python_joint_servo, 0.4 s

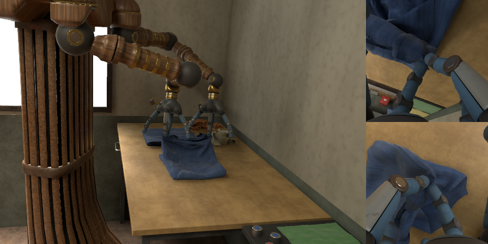R joints -28 75 -99 85 84 -97 26, 307 288 960, -1 -33 -94, 2 94 -33, 0, tips 0 -8 178, 115 0 177, 0 11 177, -115 0 177. L joints 79 89 -117 115 95 -55 -61, 520 381 962, 0 -33 -94, 1 94 -33, 0, tips 0 8 180, 116 0 177, 0 -11 180, -116 0 177. Torso joints 455. Base. Camera 669 -1361 1484, -16 95 -26, 98 18 7
right.servo_j([-0.481, 1.308, -1.728, 1.487, 1.468, -1.698, 0.456])
right.gripper.move(0.000)
right.move_thumb(0.000, -0.008, 0.178)
right.move_index(0.115, 0.000, 0.177)
right.move_middle(0.000, 0.011, 0.177)
right.move_ring(-0.115, 0.000, 0.177)
left.servo_j([1.383, 1.561, -2.046, 2.010, 1.662, -0.954, -1.063])
left.gripper.move(0.000)
left.move_thumb(0.000, 0.008, 0.180)
left.move_index(0.116, 0.000, 0.177)
left.move_middle(0.000, -0.011, 0.180)
left.move_ring(-0.116, 0.000, 0.177)
torso.move(0.455)
base.move(0.000, 0.000, 0.000)

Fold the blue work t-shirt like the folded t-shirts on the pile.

right.servo_j([-0.565, 1.288, -1.730, 1.372, 1.465, -1.688, 0.419])
right.move_thumb(0.000, 0.000, 0.174)
right.move_middle(0.000, 0.000, 0.171)
left.servo_j([1.428, 1.533, -2.074, 1.967, 1.684, -0.948, -1.163])
left.move_thumb(0.000, -0.004, 0.173)
left.move_index(0.115, 0.000, 0.177)
left.move_middle(0.000, 0.006, 0.170)
